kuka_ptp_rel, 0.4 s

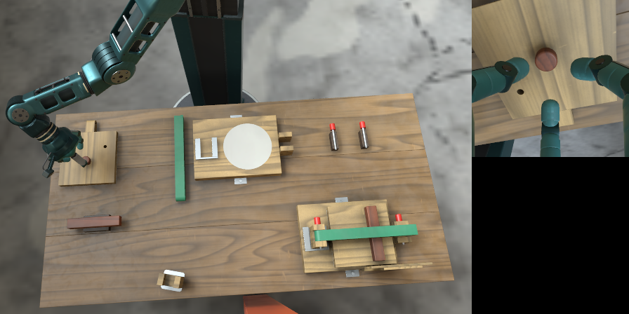R joints 57 38 56 39 -106 76, 394 -363 98, 0 0 -100, -60 -80 0, 43, tips 0 -30 153, 26 15 152, -26 15 152. Torso joints 811. Base. Camera 715 165 1221, -30 -3 -95, -8 100 -1

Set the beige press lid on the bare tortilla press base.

PTP_REL {A1 0.00, A2 -1.12, A3 2.34, A4 0.31, A5 -0.61, A6 1.22}
GRIP(43.2)
